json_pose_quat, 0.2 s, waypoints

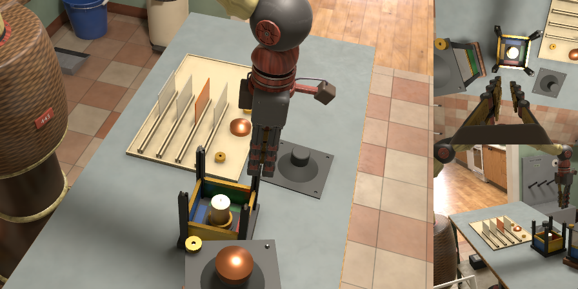R 798 -42 267, 0 -1 -100, -37 93 -1, 19. Base. Camera 977 -569 881, -31 62 -72, 88 47 2
{"arm": {"position": [0.798, -0.042, 0.267], "rotation": [0.001, 0.189, -0.982, 0.004], "gripper": 0.019}, "base": [0.000, 0.000, 0.000]}

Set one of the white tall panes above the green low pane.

{"arm": {"position": [0.818, -0.023, 0.265], "rotation": [-0.002, 0.190, -0.982, 0.005]}, "base": [0.001, 0.000, 0.000]}
